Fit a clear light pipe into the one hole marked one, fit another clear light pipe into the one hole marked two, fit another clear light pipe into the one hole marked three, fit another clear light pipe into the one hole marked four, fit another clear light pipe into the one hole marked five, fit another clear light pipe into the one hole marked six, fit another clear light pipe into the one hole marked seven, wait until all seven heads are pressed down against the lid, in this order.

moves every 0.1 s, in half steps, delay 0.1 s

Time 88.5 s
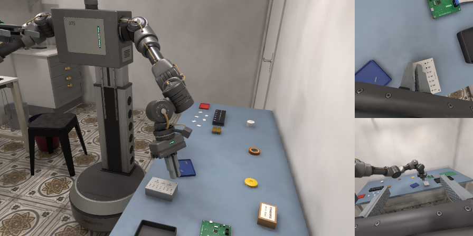C524 R356527494592507462463490408110e261569546 L505624409529593477438499421007e495567489

L511500521505426507500
L511500521505426507500
L511502521503424508500
L508502521502426510500
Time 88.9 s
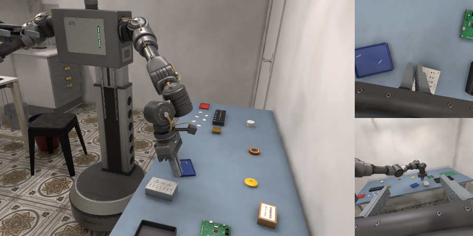C524 R356527494592507462463490408110e261569546 L508624413531595496486500401007e490563484

L508502521500426508500
L508500521499426507500
L506502520497426509500
L506502520496426507500
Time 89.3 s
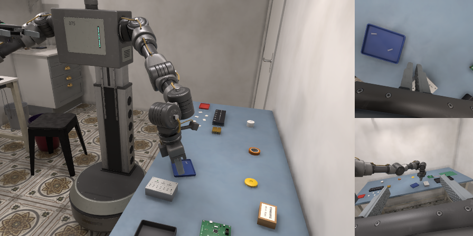C524 R356527494592507462463490408110e261569546 L509624417523597509536500407007e489560483

L506502520495426506500
L505504518495428506500
L504506520493426507500
L504506520492426506500
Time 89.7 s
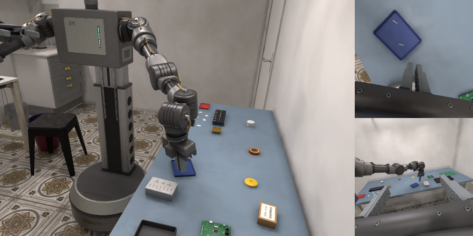C524 R356527494592507462463490408110e261569546 L510625421512598515577500437007e491561484

L504506520492426503500
L503506517492426503500e505532518
L503506517490426502500e499536518
L503506517489426500500
